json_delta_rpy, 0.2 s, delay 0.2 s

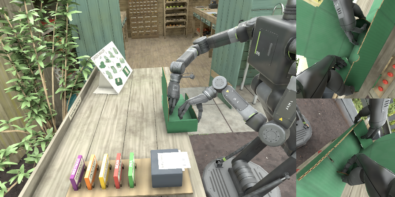R 489 -103 883, 34 -19 -92, -5 98 -21, 37, tips 12 36 125, 21 46 116, 0 131 118, -13 115 119, -28 95 107. L 410 90 915, 23 41 -88, -96 25 -13, 70, tips 16 -6 125, 22 -89 126, 4 -92 125, -12 -90 122, -27 -91 109. Base. Camera 589 888 1519, 3 -86 -51, -100 0 -5

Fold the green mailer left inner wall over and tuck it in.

{"right": {"grip": 0.23}, "left": {"position": {"x": -8.8, "y": 4.5, "z": -4.6}, "rotation": {"roll": 0.4, "pitch": 2.0, "yaw": -6.7}, "grip": 0.70, "thumb": {"thumb_x": -1.6, "thumb_y": 3.5, "thumb_z": -0.3}}}
